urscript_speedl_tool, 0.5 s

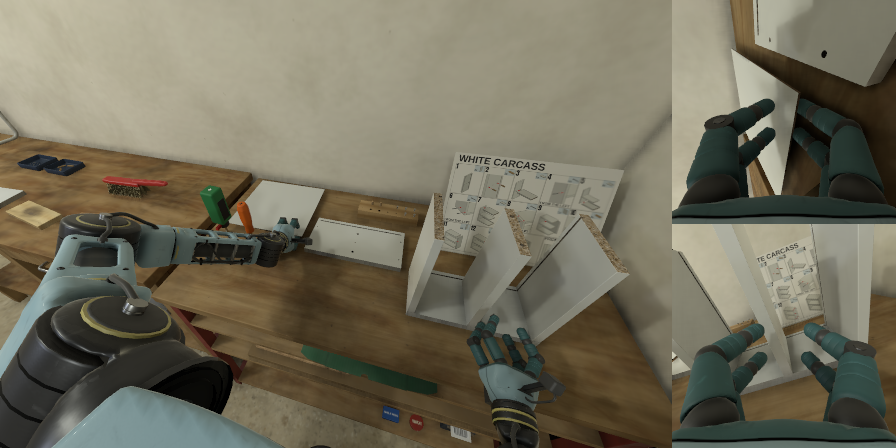R 329 500 226, 33 2 94, 90 30 -32, 40, tips 18 -28 131, 19 28 131, -19 28 131, -19 -28 131. L -147 588 599, 9 54 84, -6 84 -54, 19, tips 19 18 131, 19 -17 131, -19 -18 131, -19 18 131. Base. Head 34 43. Camera 615, 0 68 73, 100 0 0

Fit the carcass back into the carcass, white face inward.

speedl(in_tool([0.000, 0.001, -0.001, 0.00, 0.00, 0.00]), a=5) # right
rq_move(164) # right
set_thumb([0.000, 0.000, 0.000]) # right
set_index([0.000, 0.000, 0.000]) # right
set_middle([0.000, 0.000, 0.000]) # right
set_ring([0.000, 0.000, 0.000]) # right
speedl(in_tool([0.000, -0.014, 0.022, 0.00, 0.00, 0.00]), a=5) # left
rq_move(209) # left
set_thumb([0.000, 0.000, 0.000]) # left
set_index([0.000, 0.000, 0.000]) # left
set_middle([0.000, 0.000, 0.000]) # left
set_ring([0.000, 0.000, 0.000]) # left
set_base([0.000, 0.000, 0.000])
set_head([0.00, 0.00])
